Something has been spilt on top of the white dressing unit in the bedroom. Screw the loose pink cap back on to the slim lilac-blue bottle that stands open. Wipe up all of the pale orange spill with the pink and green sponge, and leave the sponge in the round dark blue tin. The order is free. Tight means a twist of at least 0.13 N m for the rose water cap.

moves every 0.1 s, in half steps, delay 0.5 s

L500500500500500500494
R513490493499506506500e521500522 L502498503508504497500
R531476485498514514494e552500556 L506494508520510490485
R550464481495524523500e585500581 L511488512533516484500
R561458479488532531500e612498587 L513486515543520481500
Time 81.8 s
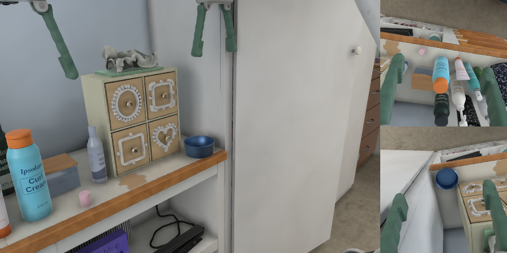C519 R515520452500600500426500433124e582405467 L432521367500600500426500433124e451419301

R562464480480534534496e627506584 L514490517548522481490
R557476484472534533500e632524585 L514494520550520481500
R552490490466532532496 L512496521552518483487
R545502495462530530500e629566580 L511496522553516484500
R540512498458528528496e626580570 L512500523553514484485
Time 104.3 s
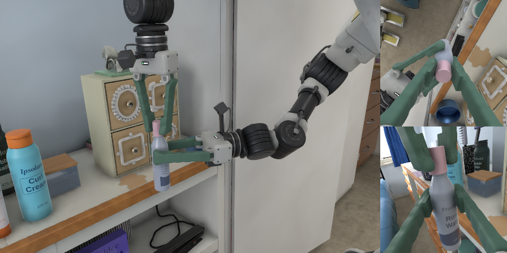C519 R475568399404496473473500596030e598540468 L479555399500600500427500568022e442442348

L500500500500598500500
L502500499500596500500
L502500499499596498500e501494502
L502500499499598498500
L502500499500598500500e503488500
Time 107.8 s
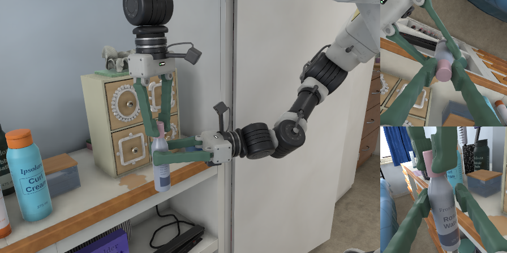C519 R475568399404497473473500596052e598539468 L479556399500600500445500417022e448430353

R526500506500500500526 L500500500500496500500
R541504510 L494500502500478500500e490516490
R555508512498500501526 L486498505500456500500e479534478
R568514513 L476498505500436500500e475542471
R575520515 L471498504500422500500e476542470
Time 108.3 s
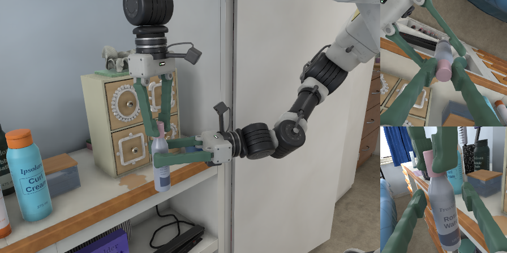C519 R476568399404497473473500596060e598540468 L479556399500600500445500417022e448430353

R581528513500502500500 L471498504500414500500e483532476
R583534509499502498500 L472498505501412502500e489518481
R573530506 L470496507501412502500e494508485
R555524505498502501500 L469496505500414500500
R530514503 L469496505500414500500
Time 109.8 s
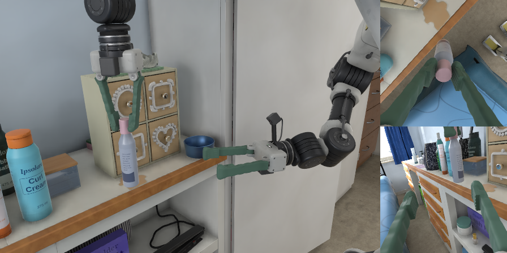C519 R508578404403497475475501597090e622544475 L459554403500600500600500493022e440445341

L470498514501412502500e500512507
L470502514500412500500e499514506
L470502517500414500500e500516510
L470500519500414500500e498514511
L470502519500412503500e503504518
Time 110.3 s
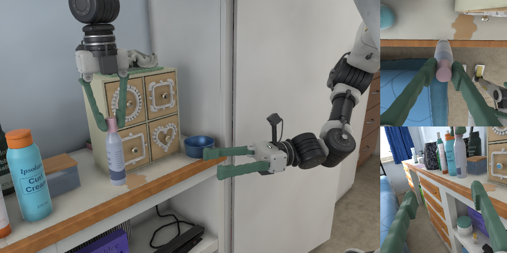C519 R508578404403497475475501597090e622544475 L451554406500600500573500568022e439446341

L470506519498412501500e501506519
L470506524500412500500e502508520
L469504529501414502500e507496527
L470510527501414502500e505502528
Re498500501 L469512529501412502500e507518530
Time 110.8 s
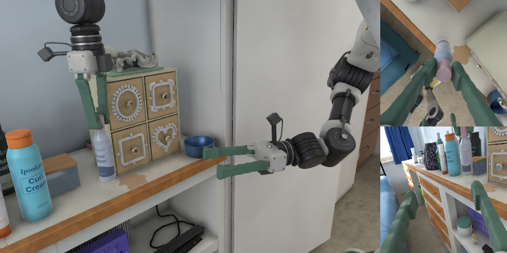C519 R508578404403497475475501597090e622544475 L442554410500600500500500600022e439449344

L469510532501414502500e503524532
L477516526500428500500e504528529
L478500528501444502500e508514521
L491508511500468500500e502512516
hold
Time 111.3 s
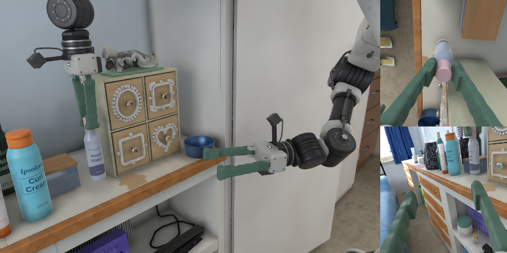C519 R508577404403496475475501597090e622543475 L434556418500600500427500569022e441451351

L498496501
hold
hold
L500510500
L500520500
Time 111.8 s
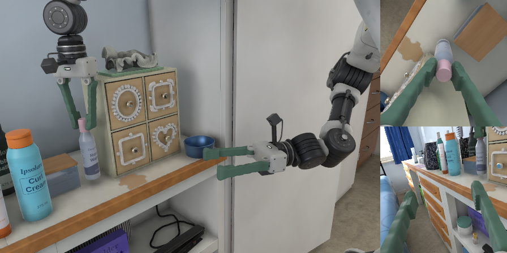C519 R508578404403497475475501597090e622544475 L430559423500600500405500532022e442456356

L500524500
L500520500500500500520
L502514499
hold
hold
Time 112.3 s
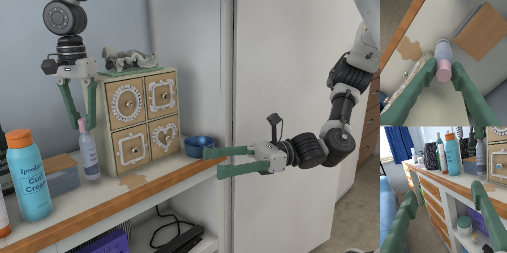C519 R508578404403497475475501597090e622544475 L430561422500600500406500533022e442457356

hold
hold
hold
hold
hold
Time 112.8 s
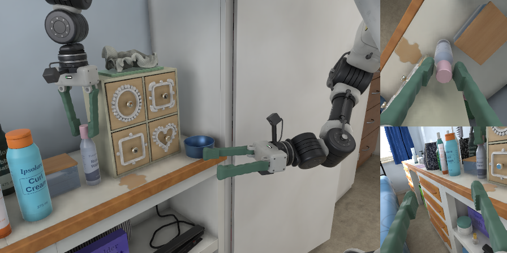C519 R508578404403497475475501597090e622544475 L430564422500600500406500533042e442459356

hold
hold
hold
L500484500504500499503
L498468501512500499506
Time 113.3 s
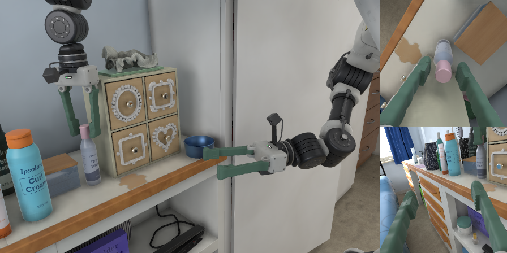C519 R508578404403497475475501597090e622544475 L430564422500600500406500533042e442459356

L493454505517504500500
L489448508522508499496
L477444524524514500500
L468446538524520500489e494478467
L456448556526522501500
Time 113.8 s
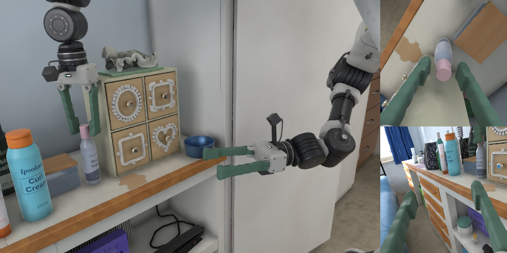C519 R508578404403497475475501597090e622544475 L430560423500600504406499533048e441458352

L447450567528520502491
L445458574530512501500
R500500500 L448464579533504498493
L459476586535504494500
L470486588537506493500
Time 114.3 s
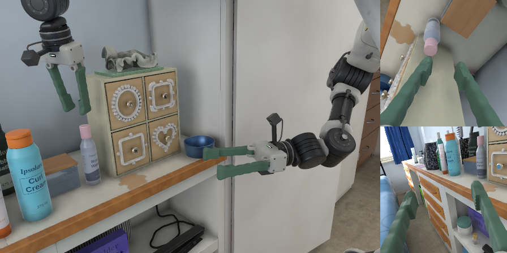C519 R508578404403497475475501597090e622544475 L423546431502597525411490545037e438453342

L483500579533510494500
L495508562526512496500
L501508536516508498500
hold
hold
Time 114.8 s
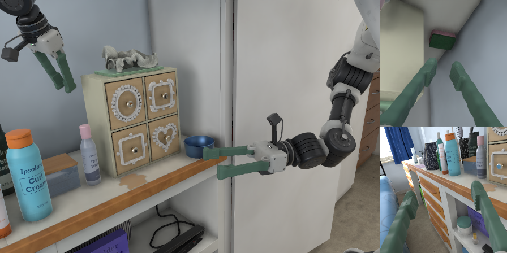C519 R508578404403497475475501597090e622544475 L411538452508585552414479547023e439458346

hold
L500502500
R500508500e515514497 L498510501e498510501
R502520499e532532489 L500522500499500498500e497530502
R503532498e538548488 L502536499e496552501
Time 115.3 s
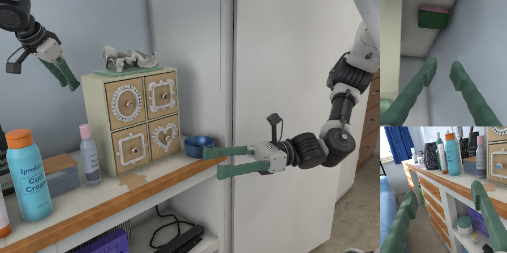C519 R508578404403497475475501597090e622544475 L410539461513578562417475550023e439463349

R502540499e535556487 L502544499e494564499
R500552500499500498500e533560484 L500556500e494570499
R498554501e527558483 L498552501e494566499
R500546500e521552488 L500546500e494560499
R500540500e516548491 L500540500e494554499
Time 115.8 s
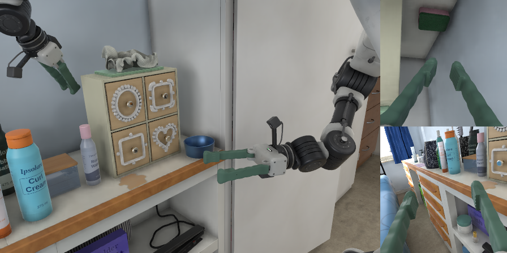C519 R509582404403497475475501597090e627550473 L410543461513578561417475549023e439470349

R500540500e514546492 L500540500e494552499
R501542502e514546492 L500544500e494552499
R500542503e514546492 L500542500e494552499
R500542500e513546491 L500540500e494552499
R500540500e511546492 L498538501e494552499
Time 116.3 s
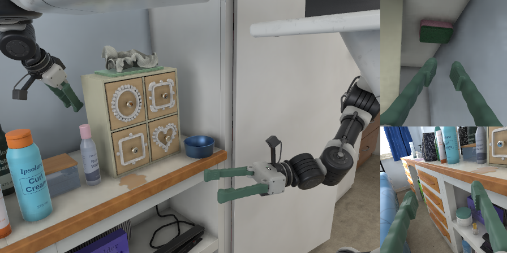C519 R509595404403497475475502597090e633565470 L410557461514578561417475550023e437487349

R500540500e511546492 L498540501e494554499
R498540501e511546492 L501542502e493554497
R500540500e511546492 L501540502e493554497
R500538500501500502500e513548491 L500538500e493556497
R498532501e516548491 L499532498e493556497
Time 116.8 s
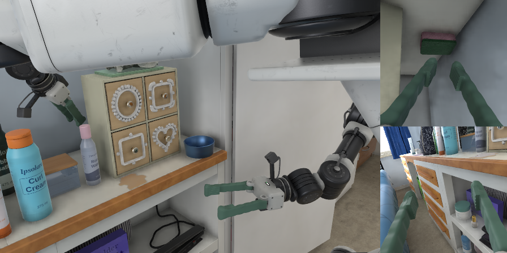C519 R509606404403498475475502597090e637578467 L410568461513578561417475550023e436501349

R498522501e515542494 L500520500e493550497
R500510500e514524492 Le497532500
Re510508493
hold
L502504499500500500500
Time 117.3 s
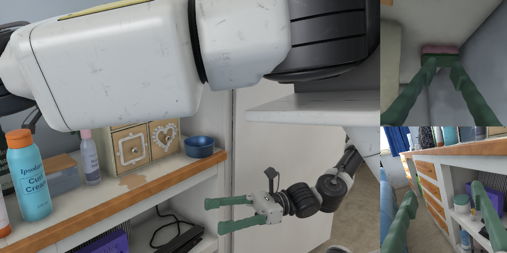C519 R508617404403497475475501597090e640590465 L410578461513578561417475550023e434516349

hold
R500502500 L498502501
L506498518504500492500
L514496540512502482500
L523500560514506475500
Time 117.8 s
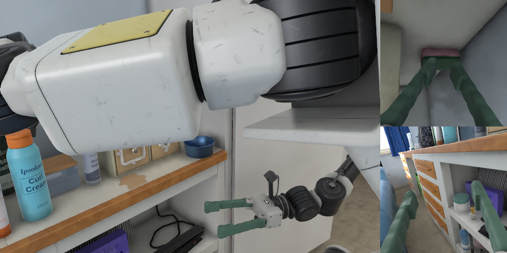C519 R508618404403497475475501597090e642594464 L410579461513578562417475550023e434519348

L532506573516508471500
L544510575515510472500e538492601
L550514570513510476500e544488599
L549518561510510483500e547496587
L550524553510508486500
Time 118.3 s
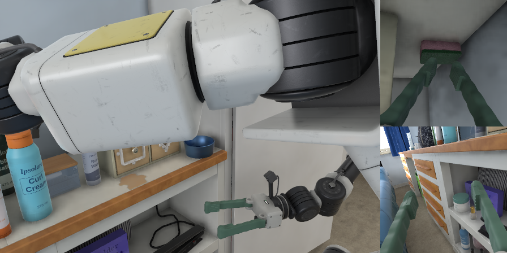C519 R508618404403497475475501597090e642594464 L413578468523571566415481550023e436520356

L542532539506506488500
L529534526504502492500
L515534514
L503532505
L493524493497500502500
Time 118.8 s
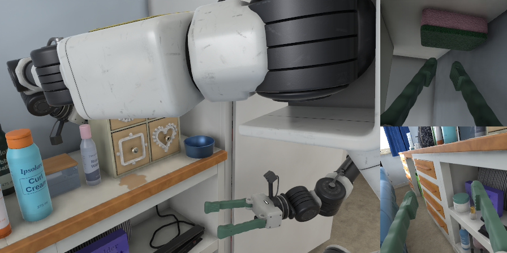C519 R508618404403497475475501597090e642594464 L426583486543557570418493556023e448519381

L486518483493500507500
L474510474490498510497
L466506466487498512500
L459504460486498515500
L457504457484496516500
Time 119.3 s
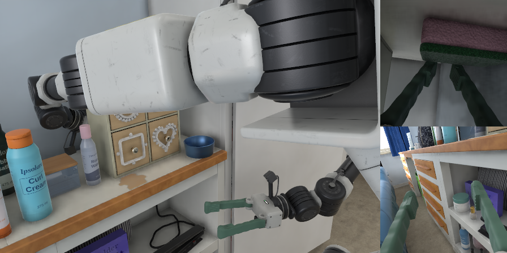C519 R508618404403497475475501597090e642594464 L429591489546555570418495557023e452524386

L459504456483496517500
L457502454482496520500
L459502456482498520500
L460504455483498517500
L466502463483496514500
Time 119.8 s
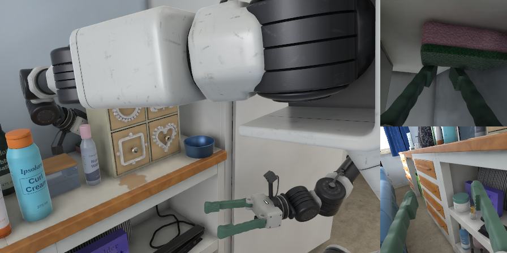C519 R508618404403497475475501597090e642594464 L420592480537568564418492556020e448519382

L472496471485494510506
L483482483488490504500
L493464493489482495524
L496454498489474491500
L495454493487470489529
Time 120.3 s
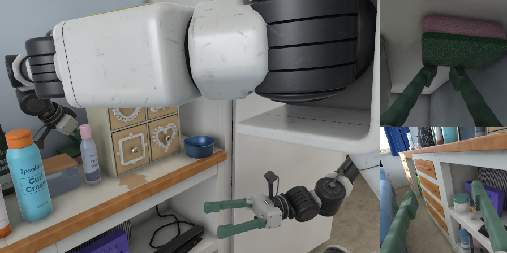C519 R508618404403497475475501597090e642594464 L410593468523582553418487555020e443514375

L491460487487468489500
L487470482489466491530
L488478479489466491500
L489484481491466491500
L491490484491466491500
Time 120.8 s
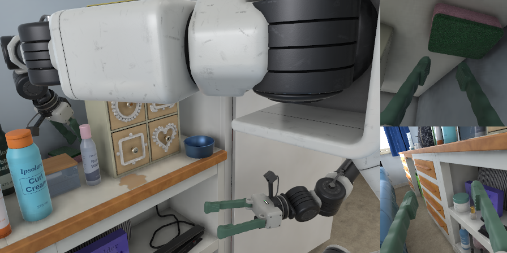C519 R508618404403497475475501597090e642594464 L406584465516587547408495540051e443508375

L492496486493466490500e490492480
L494496492495476493500
L497498495498490497500
hold
hold
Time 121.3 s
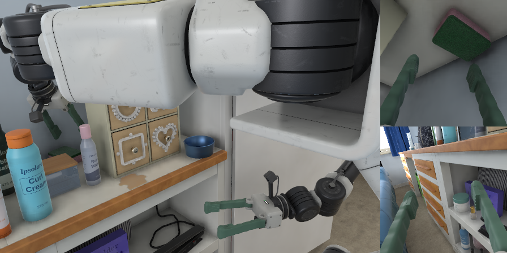C519 R508618404403497475475501597090e642594464 L403578461509590543401506509081e440505370

L498500497499486496500
L495498493499468488500e491496477
L493496493500454483500
L490494493500446480500
L490496493501444477500
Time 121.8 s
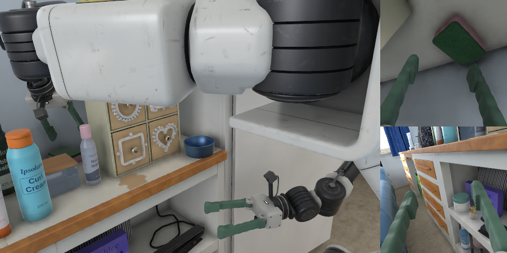C519 R508618404403497475475501597090e642594464 L402578460507590542400509498081e440504369

L491500491500444476500
L494508495496452481500
L498518497493464487500e502496506
L499528498491478494500
L497534500490490500500
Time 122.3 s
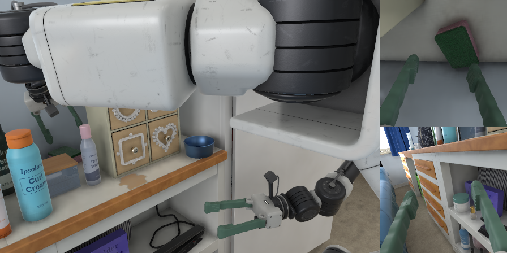C519 R508618404403497475475501597090e642594464 L400577458503590544413524458081e437506363

L498542501488496504500
L500544503486498505500
L501546502485498506500
L501544502485498506500
L498536501487500507500
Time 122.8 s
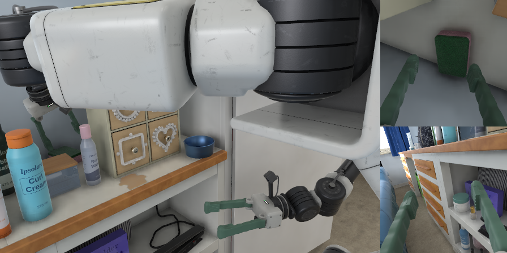C519 R508618404403497475475501597090e642594464 L399582457500592539431528433081e439507366

L498526501491500504487
L500514500
hold
hold
hold
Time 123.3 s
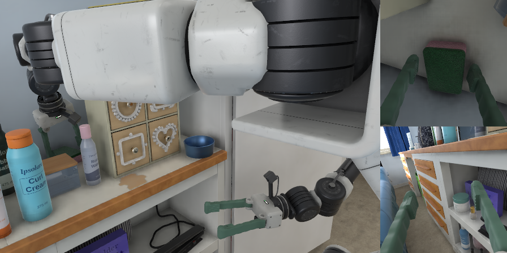C519 R508618404403497475475501597090e642594464 L399594457495596527431516429081e445509379

hold
L498500501498500501490
L500500500498500501490
L501500502500500500490
hold
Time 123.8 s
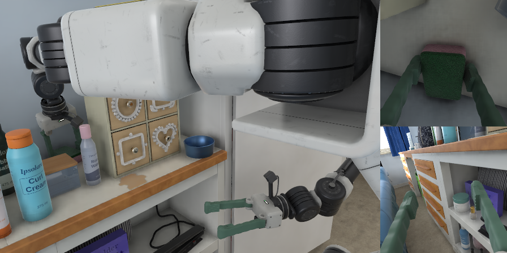C519 R508618404403497475475501597090e642594464 L399596457494597525431514429069e447510381

L500502500500500500490
hold
L500500500500500500490
L499500498
L499502498
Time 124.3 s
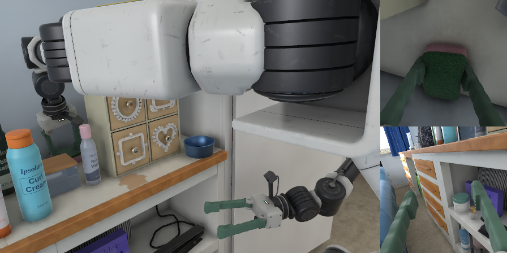C519 R508618404403497475475501597090e642594464 L399596457494597525431514429054e447510382

hold
hold
L500500500500500500496
L500500500500500500509
hold
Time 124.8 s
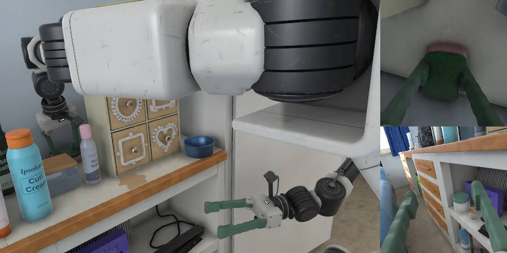C519 R508618404403497475475501597090e642594464 L399596457494597525431514429041e447510382

hold
hold
hold
L500486500506500498500
L499468498511500495500
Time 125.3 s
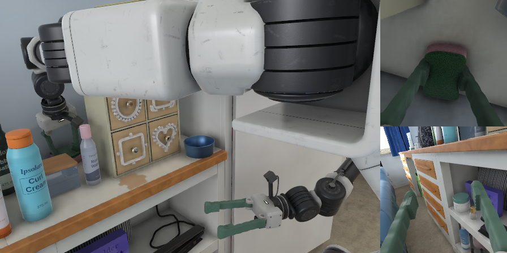C519 R508618404403497475475501597090e642594464 L399596457494597525431514429042e447510382

L498448497517502493500
L500438497520502493500
L500434493523504494500
L500434486525506497500
L497432472525510504500
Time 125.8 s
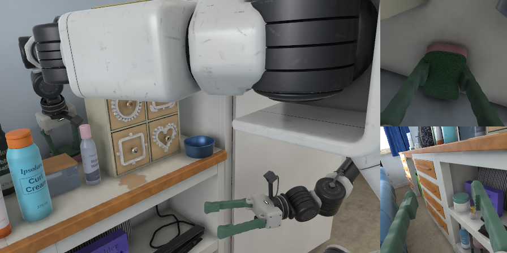C519 R508618404403497475475501597090e642594464 L399593457496596528432518429042e444509377

L499430457525514511500
L502426442520516515500
L510422429513516518500
L521424423504516516500
L532430421495514513500e498452422
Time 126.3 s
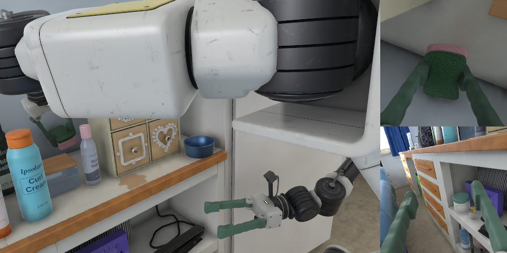C519 R508618404403497475475501597090e642594464 L399575454499588547429533438042e434508354

L542438421485510510500e504430440
L549448418481508508500e507422448
L557460418480508507500e513426449
L562474419481506504500e515436452
L569488421491504501500e518464433
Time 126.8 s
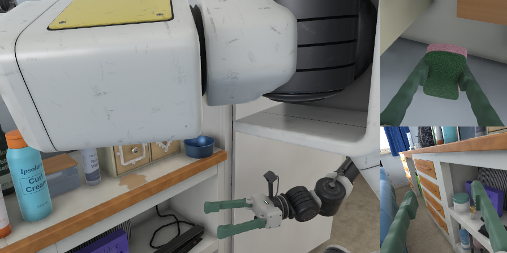C519 R508618404403497475475501597090e642594464 L403555435493583556417526451042e430504325

L576504424500504497500e520496414
L579524429507504495500e522522410
L581542437505504494500
L578562454500500490500
L575578474492498489500
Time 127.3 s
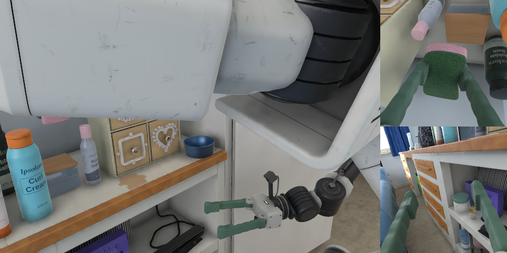C519 R508618404403497475475501597090e642594464 L418545414489589545413513453042e434488308

L564590496483498487500
L552596514479496488500e476504569
L541600530479496491500e472504591
L532598538480498492500e475510602
L523586535482500496500
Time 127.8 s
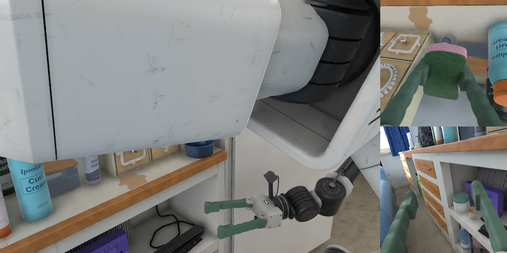C519 R508618404403497475475501597090e642593464 L439558399494588547413519454042e438495292

L514568530487500499500
L507540517493500500500
L503514508
hold
hold
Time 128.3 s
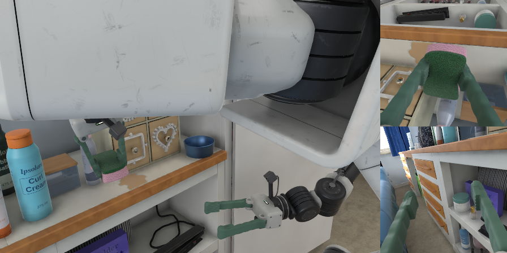C519 R508618404403497475475501597090e642593464 L450583406500596530416516449042e432498314

hold
hold
L497508502498500501500
L493520505
L494530509497502502500
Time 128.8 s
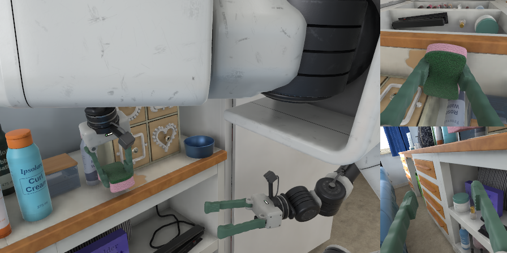C519 R508618404403497475475501597090e642593464 L451589409500596526416515448042e431500320

L497530512497502502500
L504524516497500502500
L511516519
L521508522
L527504525e501496536
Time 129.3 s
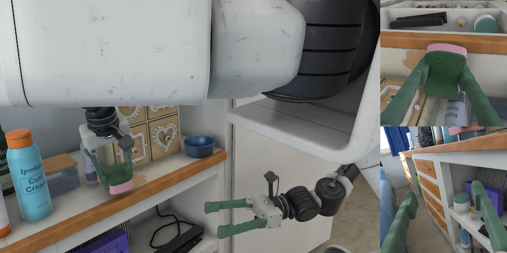C519 R508618404403497475475501597090e642593464 L450592410500597525415513449042e431501323

L529502526e501494536
L529500526e504496539
L529500526
L529502526
L530502525
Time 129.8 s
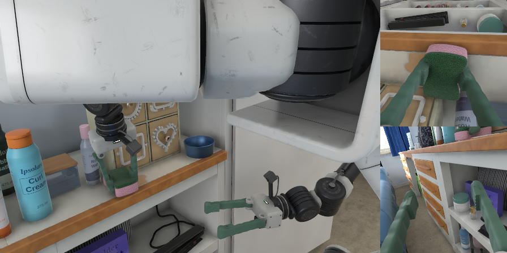C519 R508618404403497475475501597090e642594464 L453596415499597524415511448042e431502331

L531500522
L533500518
L533502516
L534500513
L537496510
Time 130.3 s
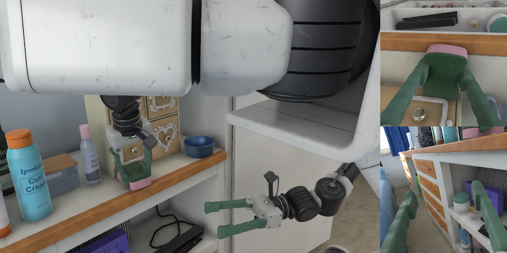C519 R508618404403497475475501597090e642593464 L461596422499597524415511448042e431502341

L537488510e508486531
L535478512
L535464514502500499500
L532456514503500498500
L527458510e509462516
